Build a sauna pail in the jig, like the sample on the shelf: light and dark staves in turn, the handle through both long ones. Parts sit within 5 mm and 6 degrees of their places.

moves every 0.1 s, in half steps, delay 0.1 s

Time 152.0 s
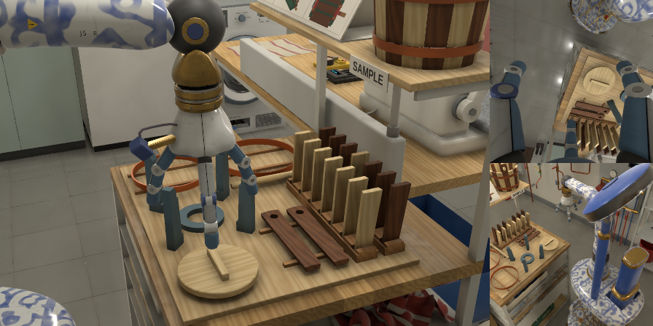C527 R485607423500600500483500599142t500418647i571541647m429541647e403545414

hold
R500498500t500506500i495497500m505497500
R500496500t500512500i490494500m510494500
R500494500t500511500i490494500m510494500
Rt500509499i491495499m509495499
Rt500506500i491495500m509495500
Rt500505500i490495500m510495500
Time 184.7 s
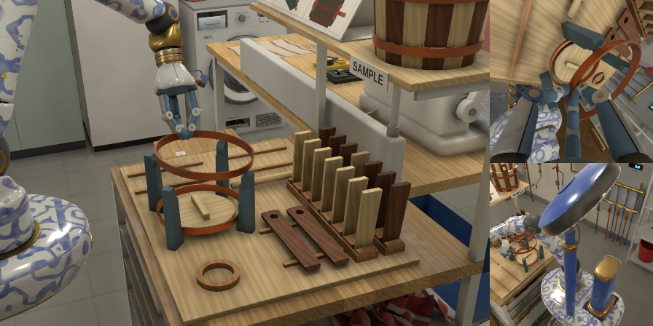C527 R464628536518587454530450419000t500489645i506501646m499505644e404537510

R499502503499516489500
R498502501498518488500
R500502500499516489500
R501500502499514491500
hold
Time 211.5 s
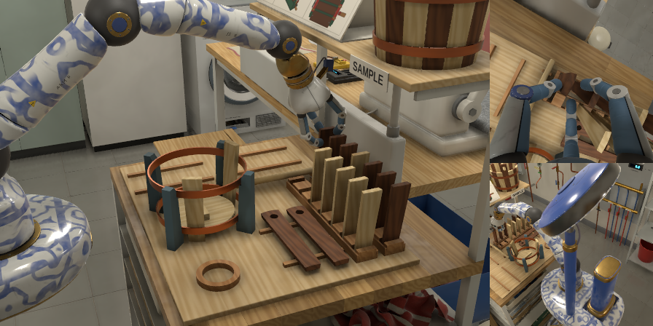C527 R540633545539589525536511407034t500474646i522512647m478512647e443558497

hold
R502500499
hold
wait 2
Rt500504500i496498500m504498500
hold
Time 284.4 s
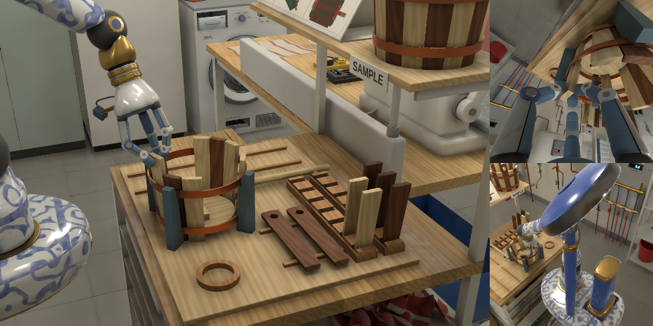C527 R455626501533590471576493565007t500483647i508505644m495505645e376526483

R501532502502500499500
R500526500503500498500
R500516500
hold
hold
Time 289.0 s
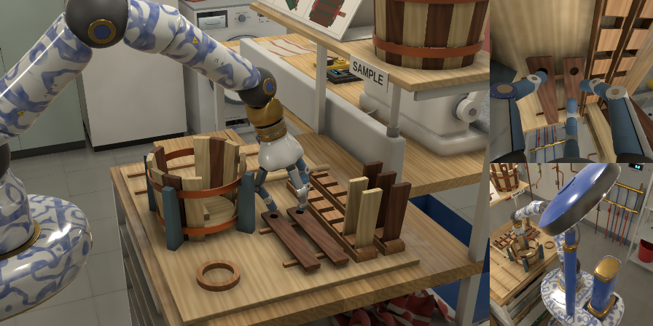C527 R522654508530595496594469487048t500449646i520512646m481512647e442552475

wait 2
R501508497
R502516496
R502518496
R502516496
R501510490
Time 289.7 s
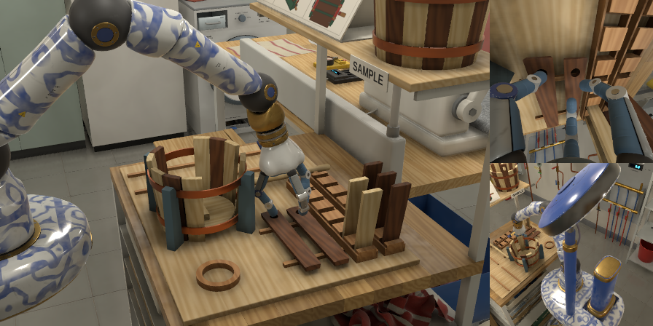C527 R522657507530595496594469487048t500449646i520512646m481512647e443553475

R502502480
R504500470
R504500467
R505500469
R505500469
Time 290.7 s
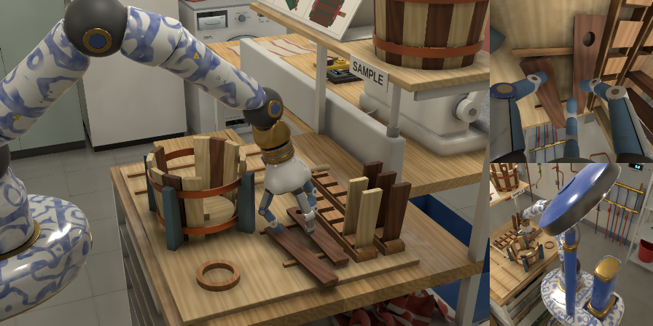C527 R525659492530595496594469487048t500449646i520512646m481512647e443554467

R504500470
R503498473
R503494477
R502482487
R500476496
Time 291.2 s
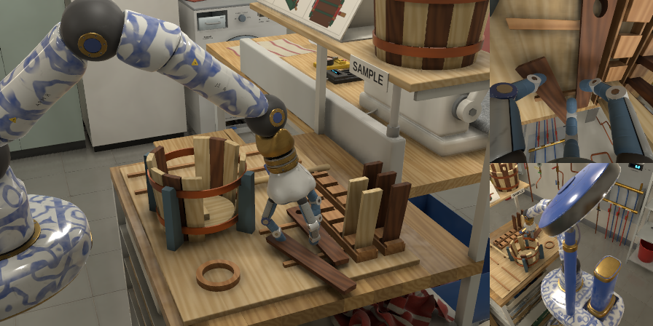C527 R526658485530595496594469487048t500449646i520512646m481512647e442553464

R500484500
hold
hold
hold
R500488500e497498490
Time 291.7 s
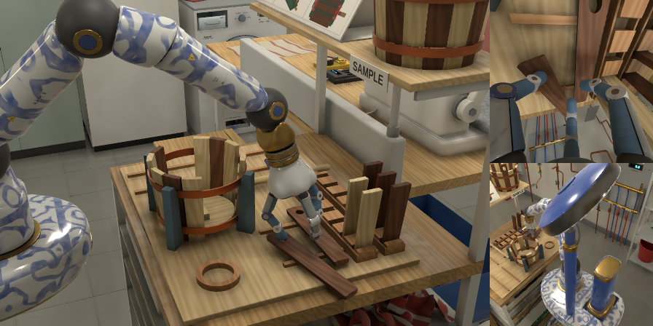C527 R526656485530595496594469487048t500449646i520512646m481512647e441552464

R500478500501496502500
R496482500500484507500
R491492505498468513500
R490500506499448519500
R485504506502432524500
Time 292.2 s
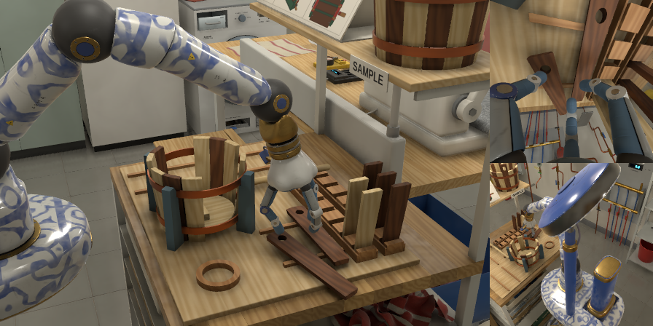C527 R524653486522598502597478511048t500449646i520512646m481512647e442555457

R484504509503426526500
R483506510503428526500
R486508508505440520500
R491510505503458514500
R495514503502478508500
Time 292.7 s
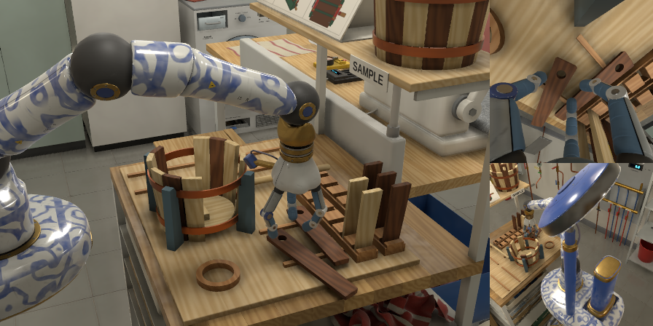C527 R519654488497599511577495564048t500449646i520512646m481512647e449566451

R498516501
R499512498
R500508500500500500500
hold
R500502500
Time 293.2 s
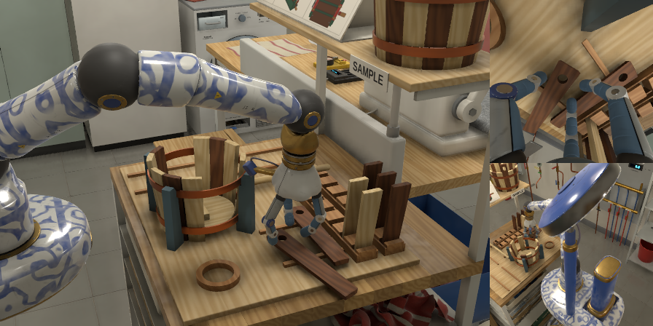C527 R519658488496599511575496566048t500449646i520512646m481512647e450568451

hold
hold
hold
R498510501500502500500e501506495
R497520502497506499500e504508495
R497524499e504508500
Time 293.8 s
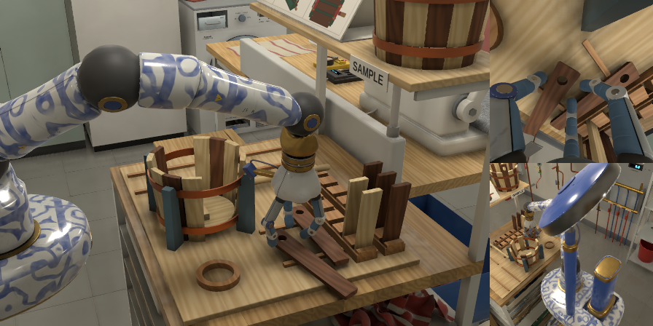C527 R519660488496599510576496564048t500449646i520512646m481512647e451569451

R498522501500502500500
R500514500
hold
hold
hold
Rt500511501i497498500m503498500
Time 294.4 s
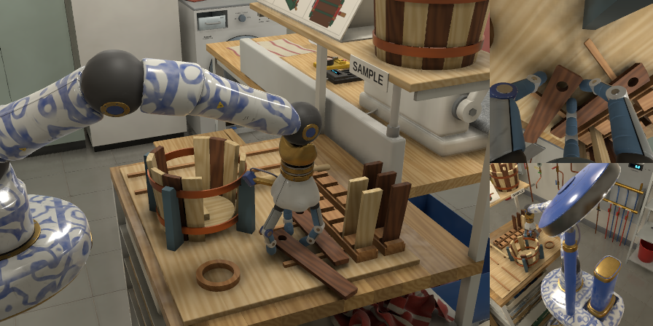C527 R519663488496599510577496564048t500449646i520512646m481512647e451571451

Rt500505503
Rt500505503
Rt500505503
Rt500506502
Rt500508501
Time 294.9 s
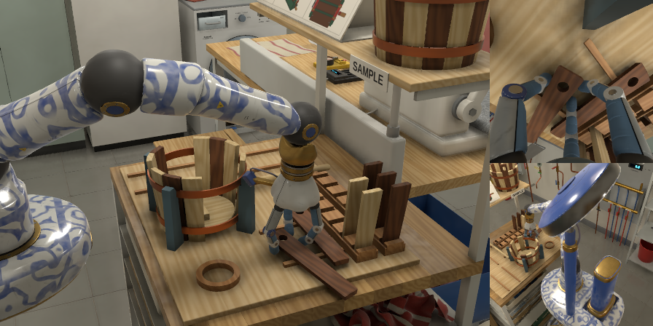C527 R519663488496599510577496564038t500459651i517510646m484510647e451571451

Rt500509501
Rt500509501i499498501
Rt500510500i499496500m500499500
Rt500512499i498493500m499497500
Ri498490498m499495500
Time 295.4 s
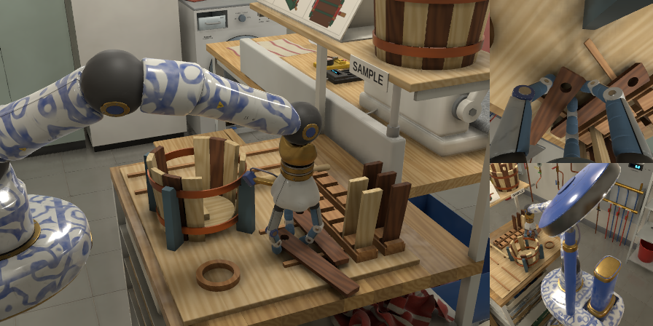C527 R519663488496599510577496564036t500464653i517512648m484512647e451571451

Ri497489496m499493499
R500498500
R500486500
R498472501
R496458500505502504500
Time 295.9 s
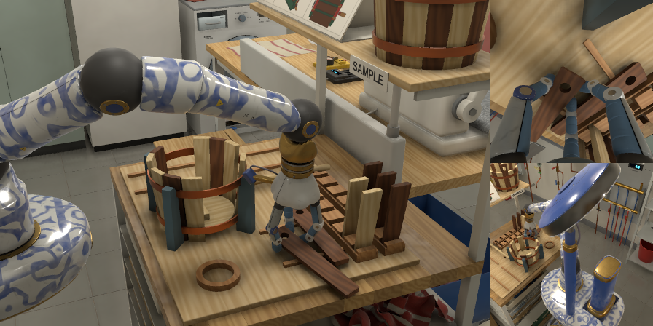C527 R519660488496599510577496564035t500463653i516511647m483510647e451569451

R490446499512502509500
R478430499525504516500
R466414501537506525500
R459404501546508529500
R453398502553508532500e482514444
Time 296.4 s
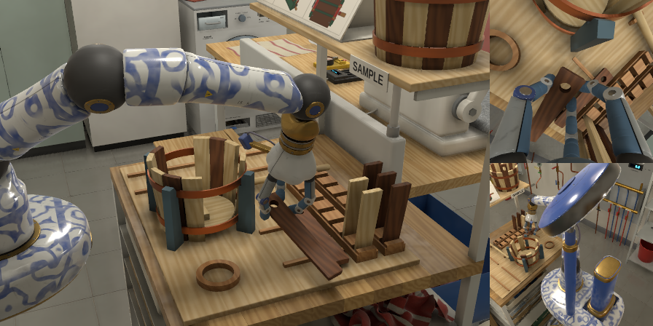C527 R511639489481591537581493558035t500463653i516511647m483510647e446567443

R448394502554508534500e482520444
R449392504556508533500
R450396506556508533500
R450394506559510535500
R450396506559510535500
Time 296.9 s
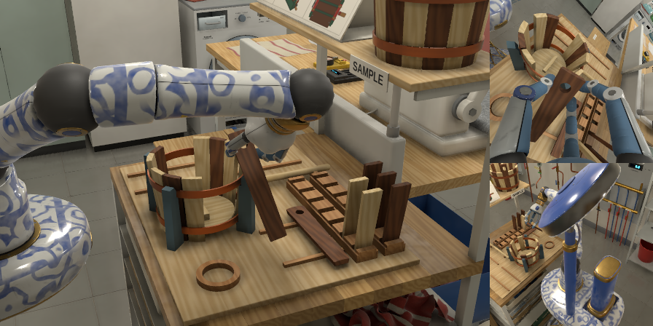C527 R497609491464552577588492546035t500463653i516511647m483510647e439571428

R451400507558510533500
R454412508553508532500e465524446
R462430506544506528500
R475456505530504520500
R486478503517502513500
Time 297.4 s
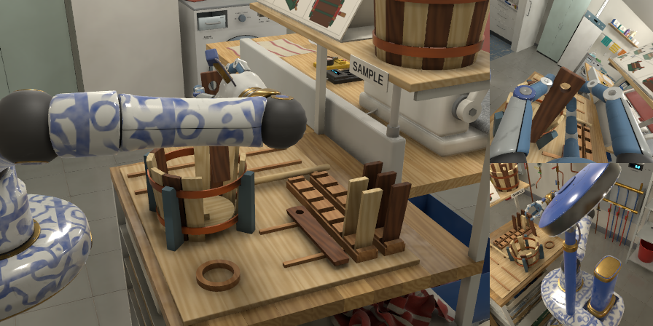C527 R486586494463506593593498537035t500463653i516511647m483510647e430574416

R493490504508500507500
R497494502505500504500
hold
hold
hold
hold
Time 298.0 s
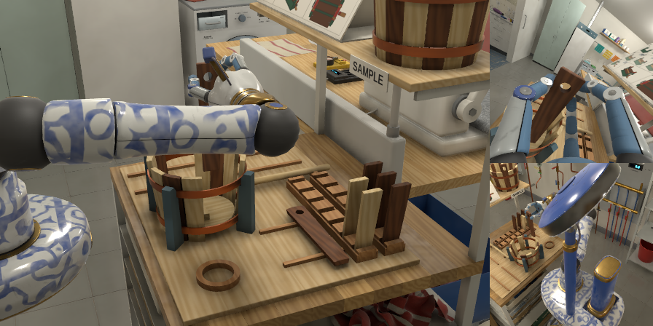C527 R485585494463501593593500537035t500463653i516511647m483510647e429575415

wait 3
R497504502501494497500
R495512503502488496500
R500528500504492500500
R501542495508498502500
R501558490512500505500
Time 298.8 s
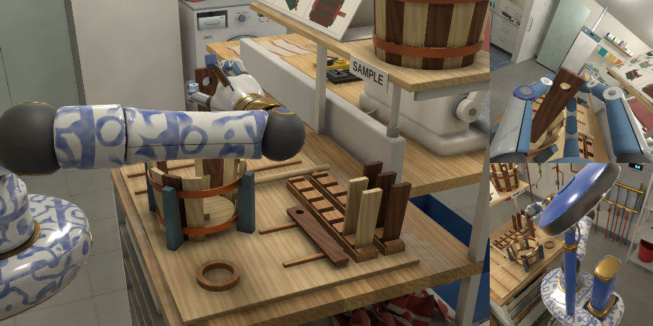C527 R485589494458499591591498542035t500463653i516511647m483510647e433580415

R503568489512500505500
R504572491509500504500
R501572495506500503500
R498562501
R498552504
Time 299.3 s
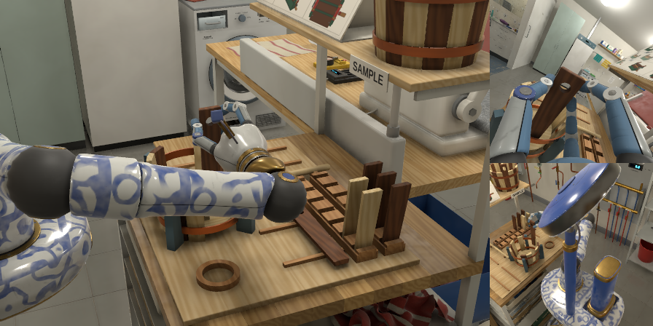C527 R485608492459489590591498541035t500463653i516511647m483510647e436594413

R499540503
R498528501e503520498
R498518501
R498512501497500499500
R499510503492500498500
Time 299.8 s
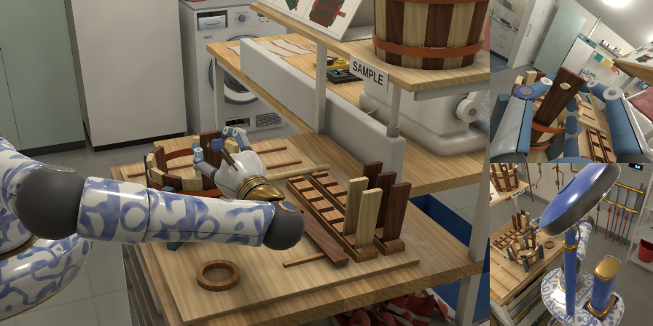C527 R485617493459489590591498541035t500463653i516511647m483510647e436598412

R499512503488500495500
R498516501
R498522501500500500500
R498530501503500501500
R498532501503500501500
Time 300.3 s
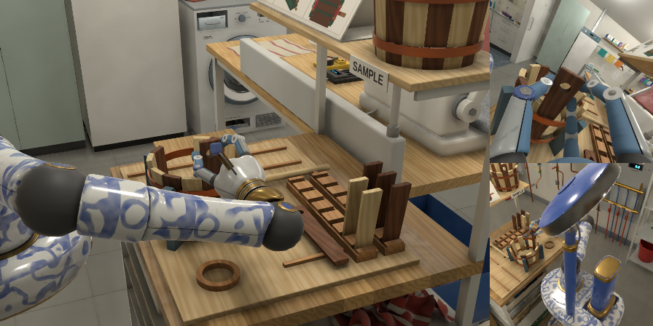C527 R484622493458494591591498542035t500463653i516511647m483510647e437599413

R498522501503500501500
hold
hold
hold
Rt500493499i502501500m498501500
Rt500492499i504502500m496502500
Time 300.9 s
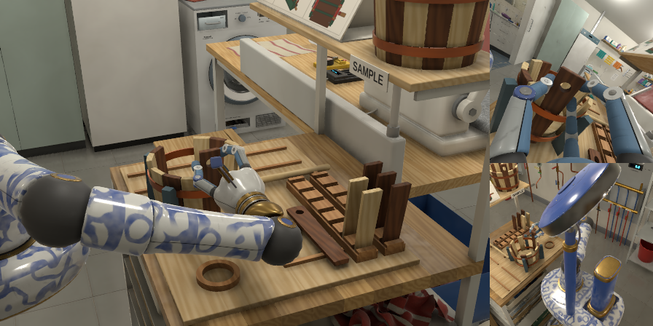C527 R484625493458492591591498542035t500463653i517511647m483510647e437601413

Rt500494498i505503500m495503500
Rt500493498i503502500m497502500
Rt500495497i500499500m499500500
Rt500495497m501499500
Rt500495497
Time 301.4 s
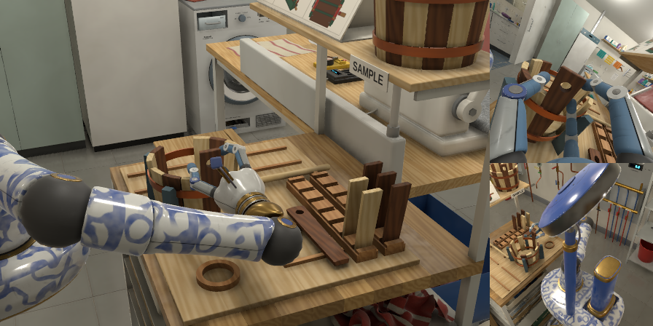C527 R484626493458492591591498542048t500452650i521513647m479512647e437601413

Rt500495498
hold
hold
hold
R509498488
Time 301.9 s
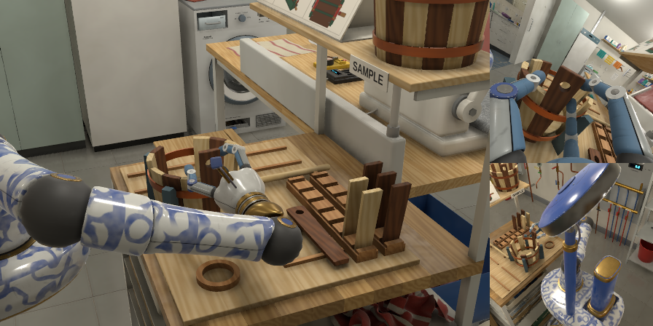C527 R484626493458492591591498542050t500447647i520512647m480511647e437601413

R516496475
R519496473496500498500t500501500
R521498476490502494500t500502500
R531506494477506488500
R543514515463510480500
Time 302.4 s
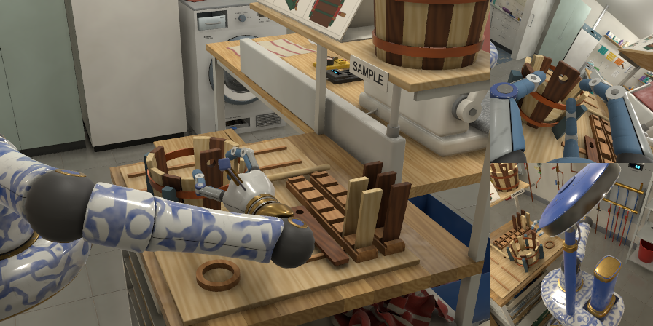C527 R490626488460503592592497540049t500448647i520512647m480511647e439598415

R562524531446512471500
R577534541433516464500
R588538549426518459500e521412569
R592542556422518457500
R592542567422520457500
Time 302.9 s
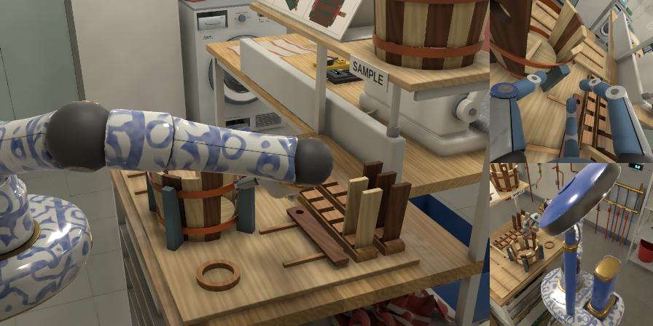C527 R512638499484566573594487532049t500449647i520511647m480511647e446577432

R587542575422522457500
R577540574427520457500
R565536564435518459500
R547530549449514467500
R531524533463510475500
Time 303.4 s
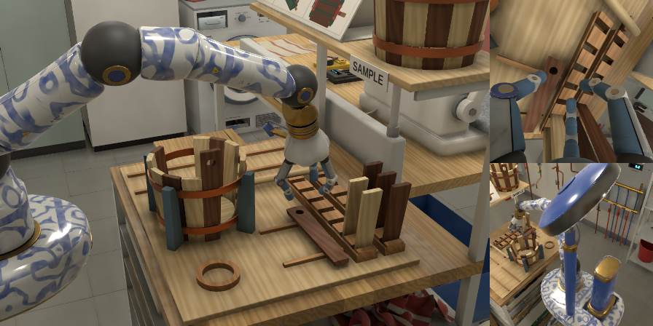C527 R533649515522595521591472531049t500449647i520511647m480511647e450562468

R515522514478506485500
R503522505
R500518500
R498512501
R498506501
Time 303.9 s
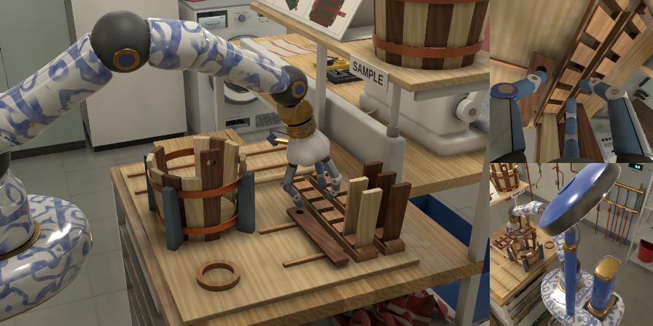C527 R535654517529595511590469531049t500449647i520511647m480511647e450562475

R500502500499500498500
R500502500
hold
hold
hold
R499506498
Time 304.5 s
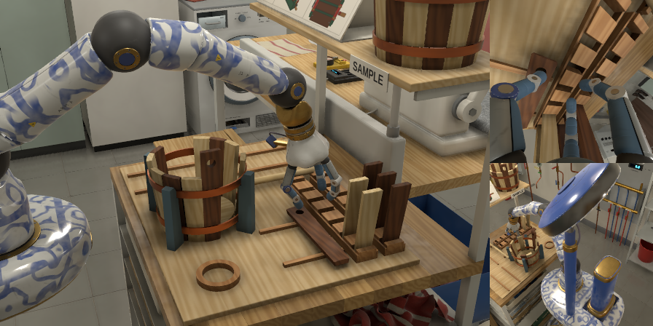C527 R535654517530595511590469531049t500449647i520511647m480511647e450562476

R501514497
R501518497498502501500
R499516498
R493508492500500500500
R487502482
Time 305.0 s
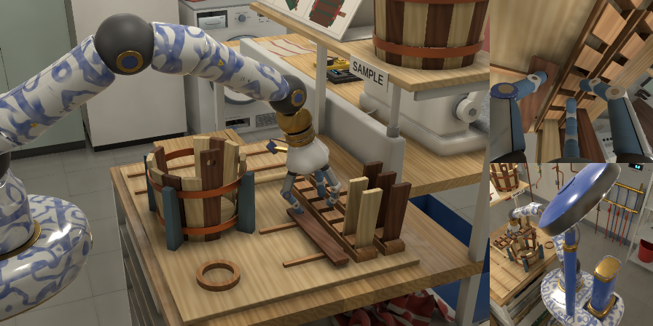C527 R535658516529595510590469531049t500449647i520511647m480511647e451563476

R484500477
R483500475t500501499e491486475
R485498474
R485498474
R487492482
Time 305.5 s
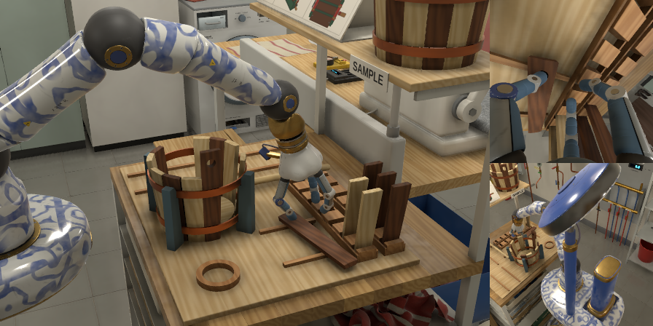C527 R530658509529595510590469531048t500450646i520511647m480511647e448559470

R491482489
R494480494498496504500
R495486499496492509500
R492498498491482517500
R486508496487472526500
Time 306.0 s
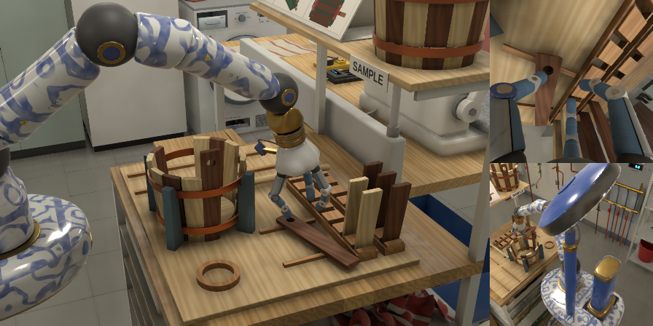C527 R528655507522597508589476539048t500450646i520511647m480511647e448559469

R484514496483468531500
R484518496485468530500
R486516499488476523500
R490512499490486515500
R495506499495492507500
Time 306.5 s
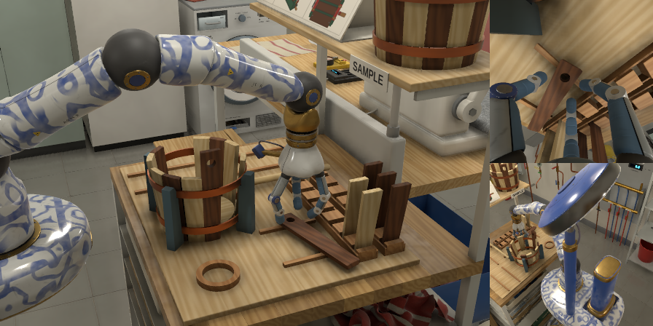C527 R523659506498600498579503561048t500450646i520511647m480511647e455569473

R499502498498496504500
hold
hold
hold
hold
hold
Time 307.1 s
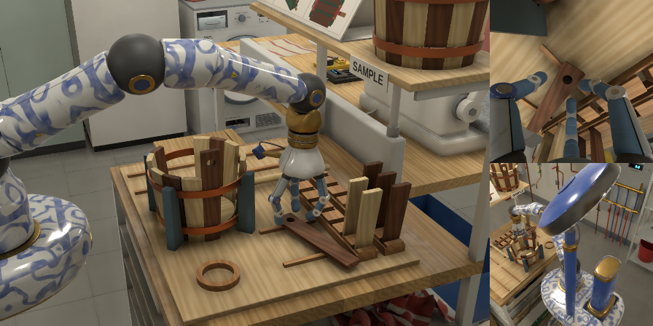C527 R523659506496600497578505562048t500450646i520511647m480511647e456570474

R504500502500504500500
R507504505500506500500
R506514503500506500500
R503520501
R500520500
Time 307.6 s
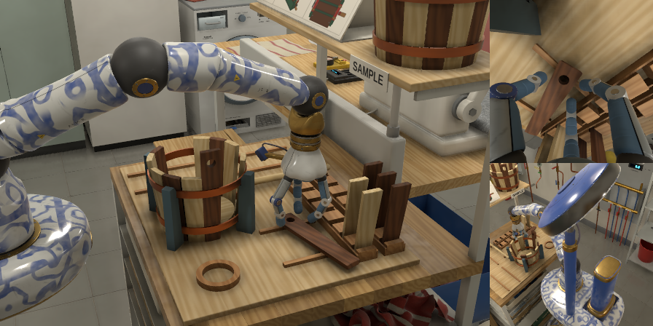C527 R524662506496600497580505559048t500450646i520511647m480511647e457573475

R500518500
R500512500
hold
hold
hold
Rt500511501i497498500m503498500
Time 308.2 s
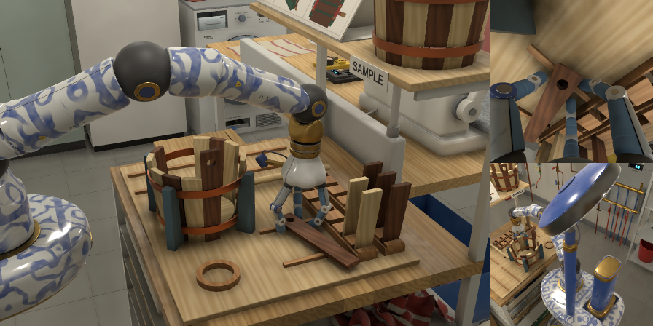C527 R524665506496600497580505559048t500450646i520511647m480511647e457574475

Rt500505503
Rt500505503
Rt500505503
Ri499500500
Rt500507502
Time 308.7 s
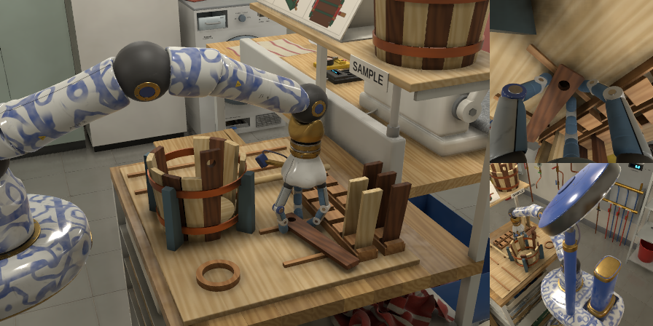C527 R524665506496600497580505559038t500459650i517510647m483510647e457574475

Rt500506502i499499500
Rt500506502i498497499m501500500
Rt500509501i498496499
Rt500510499i498494498m501498499
Rt500509499i498493498m502497499
Ri498492497m502496498
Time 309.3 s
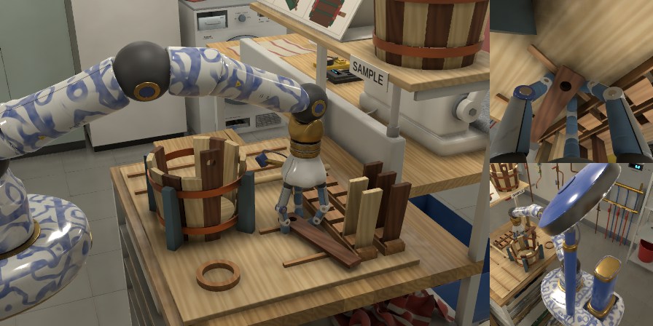C527 R524664506496600497580505559036t500463653i517511647m483511647e457574475

R500498500
R500486500
R500472500
R498466501491502501500
R498468504479504503500
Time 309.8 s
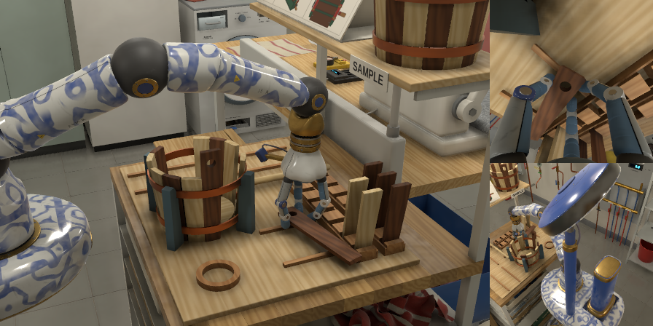C527 R524659506496600494581506558035t500462653i517510646m484510646e456572476

R494470510460508507500
R492468514442510508500
R490462519431504508500
R491454524427494505500
R494452529429480504500
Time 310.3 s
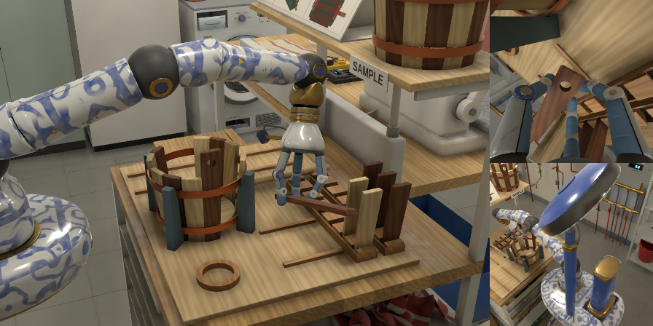C527 R522649509491583446581538544035t500462653i517510646m484511646e457587504

R496454530432466507500
R499460531437458511500
R502460531439454514500
R503460533440456520500
R501460534439460526500
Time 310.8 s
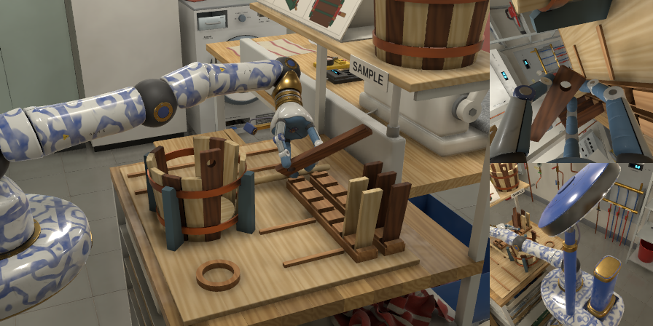C527 R523635516513540409558571540035t500462653i517510646m484511646e450607525

R498458536436466530500
R492456534434472533500
R487454533435480535500
R478450531436484537500
R470450529437486539500e456432539
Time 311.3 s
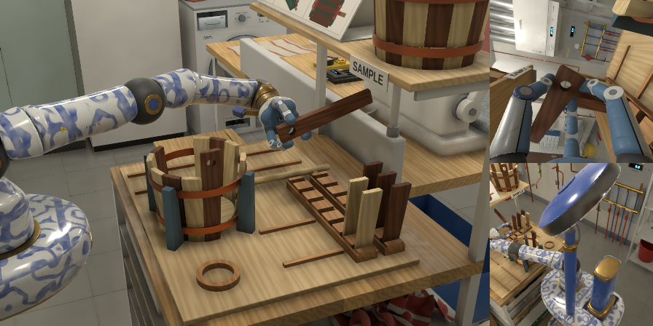C527 R521621526532489406524597497035t500462653i518510646m484511646e442604534

R460446523438490540500e431428549
R451442514442492543500e416420550
R440438509442494547500e410406536
R430436506449496552500e415392512
R424438504455500558500
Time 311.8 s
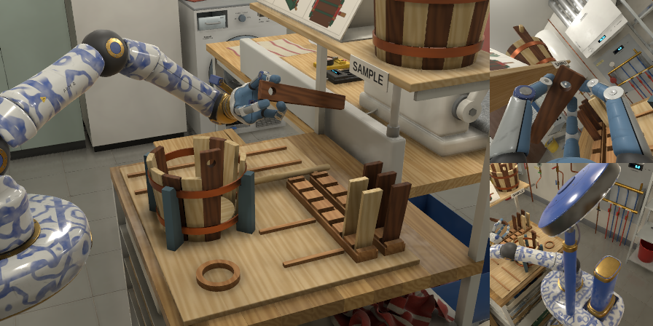C527 R507604531552459425486582445035t500462653i518510646m484511646e420579543

R415438500461504561500
R408438500468508565500
R404442502477516568500
R403450503484524569500
R404460506490530568500
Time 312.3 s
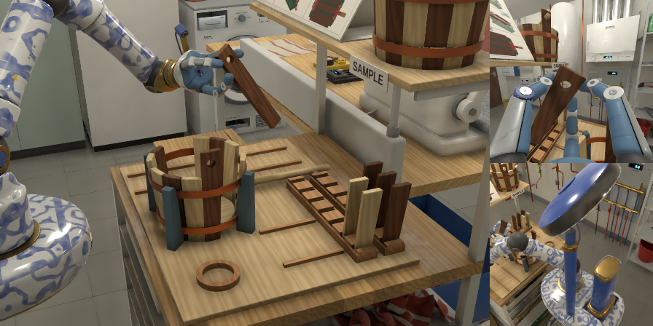C527 R482588531567477429440539430035t500462653i518510646m484511646e399549530

R405468511496536565500e465464467
R416482514498540552500e471496503
R429494517498540540500e478516526
R455500514497530527500e489522529
R475502509498520513500e494518522
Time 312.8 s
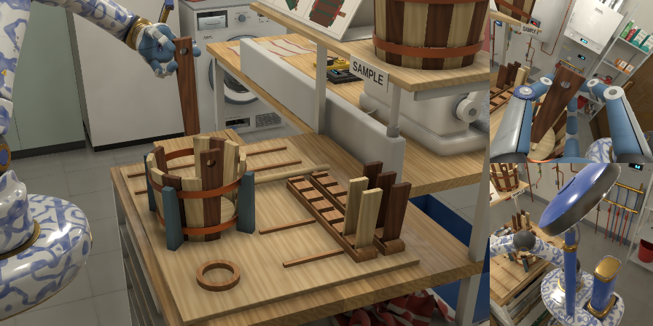C527 R461584534546500411411502454035t500462653i518510646m484511646e391546529

R487500505499510505500e496512516
R495500503499504503500e492508509
R497500499500502500500e491506508
Re492504507
R500500500
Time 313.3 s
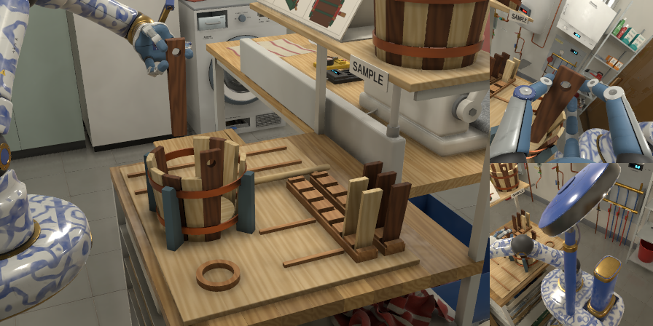C527 R459584534542500409409500458035t500462653i518510646m484511646e389548532

Re492504507
hold
hold
R500500500
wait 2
R504506500502498499500
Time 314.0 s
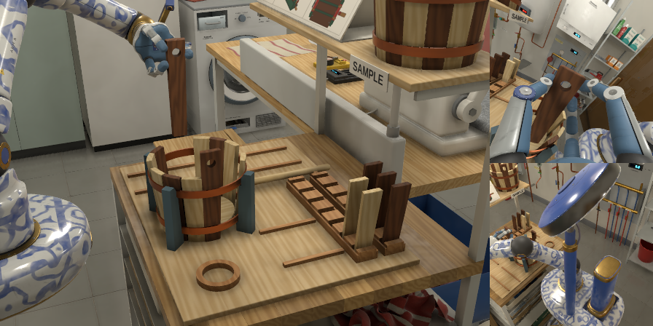C527 R459585534542500409409500458035t500462653i518510646m484511646e388549533

R507514500502494496500
R503528505497496495500
R498542508493498495500
R497558511491500496500
R496568509489500497500e492554546
